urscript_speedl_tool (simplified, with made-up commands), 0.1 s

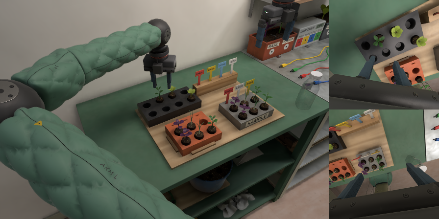R 364 372 771, 0 100 0, 93 0 38, 110. L -41 506 722, 1 100 2, 98 0 -20, 46. Camera 670, -4 66 75, 100 6 0

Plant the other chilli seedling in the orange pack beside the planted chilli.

right: speedl(in_tool([0.004, 0.005, 0.004, 0.00, 0.00, 0.00]), a=5)
right: rq_move(0)
left: speedl(in_tool([0.086, -0.050, 0.046, 0.05, -0.05, -0.15]), a=5)
left: rq_move(148)
